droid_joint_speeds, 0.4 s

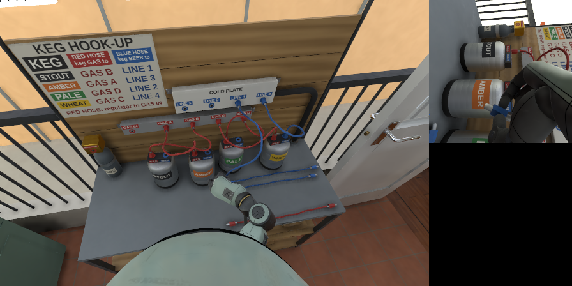R joints 36 -12 113 63 -72 -125, 520 -79 181, 77 -12 -62, 31 92 21, 4, tips 22 39 128, 25 71 131, 8 53 80, -14 50 71. Torso joints 698. Base. Camera 105 -6 953, 63 -5 -78, -9 -100 0

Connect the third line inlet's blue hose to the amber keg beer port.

[0.20, 0.21, 0.03, 0.34, -0.56, -0.46, 1.00, 0.000, 0.008, -0.002, 0.002, -0.008, -0.002, 0.000, 0.000, -0.005, 0.000, 0.003, -0.005, 0.000, 0.000, 0.000, 0.000]
